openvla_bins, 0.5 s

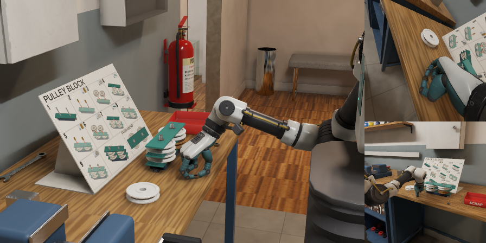R 38 167 1473, 0 94 33, -91 14 -40, 5, tips 18 32 107, 18 60 108, 6 45 62, -10 43 56, -22 42 51. Base. Camera 1485, 0 -95 -33

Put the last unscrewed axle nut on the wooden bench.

128 128 128 128 128 128 47 128 118 130 127 140 130 128 128 132 128 128 131 128 127 131 128 128 128
